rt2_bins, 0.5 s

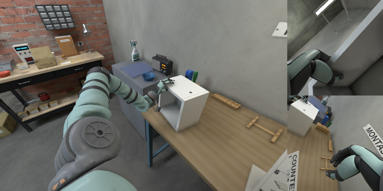R 604 -127 389, 0 0 -100, 64 77 0, 18, tips 12 24 105, 20 55 106, 5 54 106. L 524 438 235, 99 -14 -9, -9 0 -100, 10, tips 13 -27 104, 18 -49 105, 4 -50 105. Base. Head 54 35. Camera 75 72 583, 45 66 -60, 81 -59 -5

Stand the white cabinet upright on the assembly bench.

0 128 128 128 128 128 128 197 128 128 128 128 128 128 128 128 128 128 128 127 128 128 128 204 126 154 139 129 112 134 128 120 131 128 128 128 128 128
